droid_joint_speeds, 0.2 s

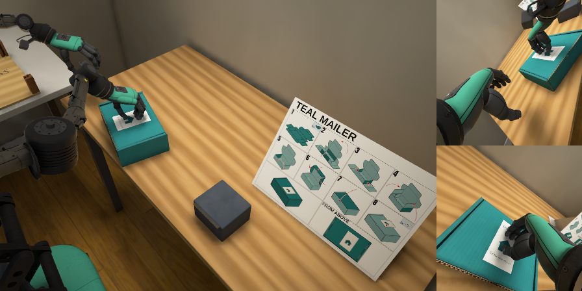R joints 78 -6 -93 59 39 -73 83, 565 127 95, 1 0 -100, 99 -14 1, 21, tips 15 28 124, 21 64 126, 4 63 125, -12 63 122, -28 66 110. L joints 52 83 -60 97 117 -33 -43, 517 363 168, 21 -15 -96, -79 56 -26, 73, tips 15 -3 124, 21 -91 125, 4 -91 125, -12 -91 121, -27 -92 108. Torso joints 305. Base. Camera 303 -741 848, 40 56 -73, 81 -58 0

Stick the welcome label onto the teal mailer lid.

[0.04, 0.03, 0.03, 0.07, 0.01, -0.06, 0.00, 0.81, 0.000, -0.002, -0.005, 0.000, -0.019, -0.004, 0.000, -0.014, -0.005, 0.000, -0.013, 0.000, 0.000, -0.015, 0.000, 0.00, 0.01, 0.00, 0.01, 0.00, 0.00, 0.00, 0.24, 0.000, 0.000, 0.000, 0.000, 0.000, 0.000, 0.000, 0.000, 0.000, 0.000, 0.000, 0.000, 0.000, 0.000, 0.000, 0.000, 0.000, 0.000, 0.00]
